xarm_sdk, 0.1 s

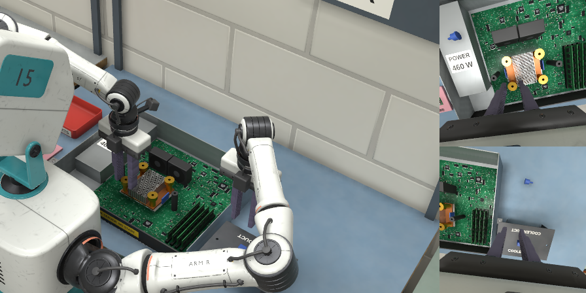R 428 -307 100, 0 1 -100, 3 -100 -1, 34. L 385 14 54, 0 0 -100, -5 -100 0, 35. Base. Camera -529 -819 1265, 64 40 -66, 58 -81 7
right.set_servo_cartesian([428.0, -306.7, 99.8, -179.7, 0.0, 1.7])
right.set_gripper_position(226)
left.set_servo_cartesian([384.7, 14.0, 54.2, -179.9, -0.3, -2.8])
left.set_gripper_position(231)
base.move(0.0, 0.0, 0.0)

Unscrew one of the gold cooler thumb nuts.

right.set_servo_cartesian([428.1, -306.6, 99.6, -179.7, 0.0, 1.7])
left.set_servo_cartesian([384.7, 14.1, 54.2, -179.9, -0.3, -28.8])
base.move(-0.2, 0.0, 0.0)
